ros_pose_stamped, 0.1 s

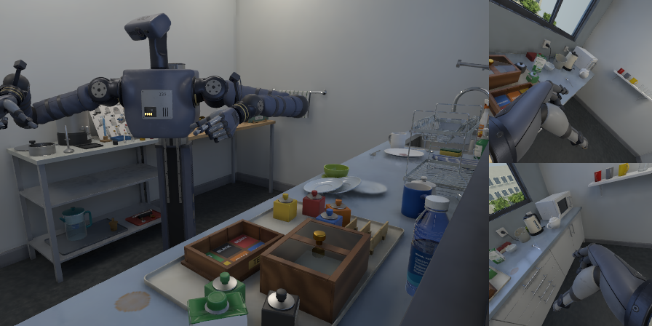R 519 -303 288, 38 66 -64, 87 -50 0, 72, tips 15 -12 123, 15 106 124, 6 44 74, -10 40 67, -21 39 60. L 520 221 286, 24 -91 -34, -97 -25 0, 72, tips 15 12 123, 15 -106 124, 6 -44 74, -10 -40 66, -21 -39 60. Base. Camera 1428 386 431, -97 -3 -26, -3 100 0
right_pose: {position: {x: 0.5188, y: -0.3030, z: 0.2877}, orientation: {x: -0.785, y: -0.454, z: -0.366, w: 0.212}}
right_gripper: {position: 0.0719}
right_thumb: {thumb_x: 0.0151, thumb_y: -0.0123, thumb_z: 0.1230}
right_index: {index_x: 0.0153, index_y: 0.1056, index_z: 0.1237}
right_middle: {middle_x: 0.0060, middle_y: 0.0437, middle_z: 0.0743}
right_ring: {ring_x: -0.0100, ring_y: 0.0400, ring_z: 0.0666}
right_little: {little_x: -0.0211, little_y: 0.0393, little_z: 0.0595}
left_pose: {position: {x: 0.5201, y: 0.2211, z: 0.2859}, orientation: {x: 0.648, y: -0.500, z: 0.455, w: 0.350}}
left_gripper: {position: 0.0719}
left_thumb: {thumb_x: 0.0151, thumb_y: 0.0123, thumb_z: 0.1230}
left_index: {index_x: 0.0153, index_y: -0.1056, index_z: 0.1237}
left_middle: {middle_x: 0.0060, middle_y: -0.0436, middle_z: 0.0743}
left_ring: {ring_x: -0.0101, ring_y: -0.0403, ring_z: 0.0665}
left_little: {little_x: -0.0211, little_y: -0.0393, little_z: 0.0597}
base: {forward: 0.0000, left: 0.0000, turn_left: 0.000}

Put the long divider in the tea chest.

right_pose: {position: {x: 0.5196, y: -0.3014, z: 0.2878}, orientation: {x: -0.785, y: -0.454, z: -0.366, w: 0.212}}
right_gripper: {position: 0.0718}
right_thumb: {thumb_x: 0.0149, thumb_y: -0.0120, thumb_z: 0.1231}
right_index: {index_x: 0.0154, index_y: 0.1057, index_z: 0.1241}
right_middle: {middle_x: 0.0059, middle_y: 0.0434, middle_z: 0.0748}
right_ring: {ring_x: -0.0101, ring_y: 0.0402, ring_z: 0.0666}
right_little: {little_x: -0.0214, little_y: 0.0390, little_z: 0.0601}
left_pose: {position: {x: 0.5196, y: 0.2220, z: 0.2859}, orientation: {x: 0.648, y: -0.500, z: 0.455, w: 0.350}}
left_gripper: {position: 0.0717}
left_thumb: {thumb_x: 0.0150, thumb_y: 0.0120, thumb_z: 0.1231}
left_index: {index_x: 0.0154, index_y: -0.1057, index_z: 0.1241}
left_middle: {middle_x: 0.0059, middle_y: -0.0433, middle_z: 0.0748}
left_ring: {ring_x: -0.0101, ring_y: -0.0404, ring_z: 0.0665}
left_little: {little_x: -0.0214, little_y: -0.0390, little_z: 0.0601}
base: {forward: 0.0063, left: 0.0000, turn_left: 0.013}
